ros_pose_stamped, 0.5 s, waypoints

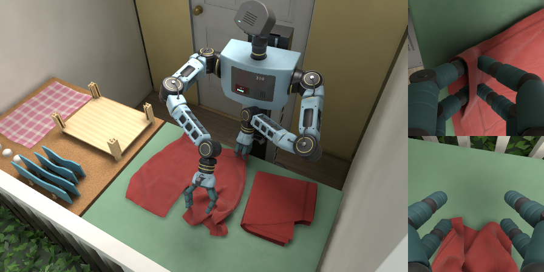R 660 -2 179, 67 7 -74, 11 -99 0, 61, tips 19 -39 131, 19 39 131, -19 38 131, -19 -38 131. L 268 19 41, 34 -3 -94, 94 -8 34, 0, tips 19 7 128, 19 -7 129, -19 -6 129, -19 7 129. Base. Camera 1212 351 1282, -59 -33 -74, -43 90 -6
right_pose: {position: {x: 0.6602, y: -0.0022, z: 0.1791}, orientation: {x: -0.930, y: -0.052, z: -0.363, w: 0.020}}
right_gripper: {position: 0.0614}
right_thumb: {thumb_x: 0.0186, thumb_y: -0.0389, thumb_z: 0.1311}
right_index: {index_x: 0.0186, index_y: 0.0387, index_z: 0.1312}
right_middle: {middle_x: -0.0186, middle_y: 0.0378, middle_z: 0.1313}
right_ring: {ring_x: -0.0186, ring_y: -0.0380, ring_z: 0.1312}
left_pose: {position: {x: 0.2676, y: 0.0187, z: 0.0408}, orientation: {x: 0.725, y: 0.667, z: 0.116, w: 0.130}}
left_gripper: {position: 0.0000}
left_thumb: {thumb_x: 0.0189, thumb_y: 0.0074, thumb_z: 0.1280}
left_index: {index_x: 0.0186, index_y: -0.0071, index_z: 0.1294}
left_middle: {middle_x: -0.0186, middle_y: -0.0058, middle_z: 0.1286}
left_ring: {ring_x: -0.0186, ring_y: 0.0069, ring_z: 0.1292}
base: {forward: 0.0000, left: 0.0000, turn_left: 0.000}

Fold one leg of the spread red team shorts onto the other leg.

right_pose: {position: {x: 0.6478, y: 0.0635, z: 0.1462}, orientation: {x: -0.932, y: -0.057, z: -0.358, w: 0.023}}
right_gripper: {position: 0.0597}
right_thumb: {thumb_x: 0.0186, thumb_y: -0.0386, thumb_z: 0.1312}
right_index: {index_x: 0.0186, index_y: 0.0383, index_z: 0.1314}
right_middle: {middle_x: -0.0186, middle_y: 0.0378, middle_z: 0.1312}
right_ring: {ring_x: -0.0186, ring_y: -0.0380, ring_z: 0.1311}
left_pose: {position: {x: 0.2675, y: 0.0192, z: 0.0407}, orientation: {x: 0.725, y: 0.667, z: 0.116, w: 0.130}}
left_thumb: {thumb_x: 0.0185, thumb_y: -0.0096, thumb_z: 0.1187}
left_index: {index_x: 0.0186, index_y: 0.0210, index_z: 0.1104}
left_middle: {middle_x: -0.0186, middle_y: 0.0211, middle_z: 0.1098}
left_ring: {ring_x: -0.0186, ring_y: -0.0210, ring_z: 0.1106}
base: {forward: 0.0002, left: 0.0002, turn_left: 0.000}
